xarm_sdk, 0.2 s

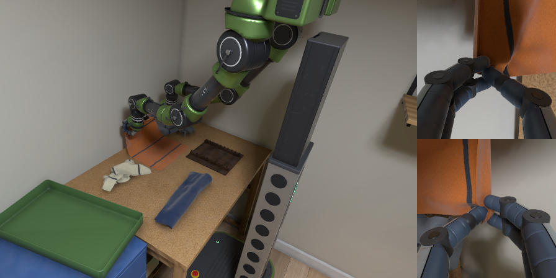R 724 -183 143, 71 9 -70, 69 9 72, 0, tips 0 -7 146, 12 6 148, -12 7 147. L 724 52 143, 70 -15 -70, -68 14 -72, 0, tips 0 4 145, 12 -5 148, -12 0 144. Base. Camera -218 998 939, 37 -77 -52, -86 -50 13
right.set_servo_cartesian([723.7, -182.6, 143.3, 134.1, 0.1, 97.6])
right.set_gripper_position(0)
right.move_thumb(0.0, -7.2, 146.2)
right.move_index(11.5, 5.8, 147.8)
right.move_middle(-11.5, 6.9, 147.0)
left.set_servo_cartesian([723.9, 51.9, 143.2, -134.0, -0.1, -102.0])
left.set_gripper_position(0)
left.move_thumb(0.0, 3.7, 144.6)
left.move_index(11.5, -4.8, 148.0)
left.move_middle(-11.5, 0.4, 144.5)
base.move(0.0, 0.0, 0.0)

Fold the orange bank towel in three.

right.set_servo_cartesian([723.6, -182.6, 118.9, 134.1, 0.1, 97.6])
right.move_thumb(0.0, 18.7, 131.0)
right.move_index(11.5, -15.7, 136.4)
right.move_middle(-11.5, -13.1, 136.7)
left.set_servo_cartesian([724.5, 51.7, 119.4, -134.0, -0.1, -102.0])
left.move_thumb(0.0, -18.4, 131.7)
left.move_index(11.5, 17.5, 136.4)
left.move_middle(-11.5, 12.3, 138.1)
base.move(0.1, -0.2, 0.0)
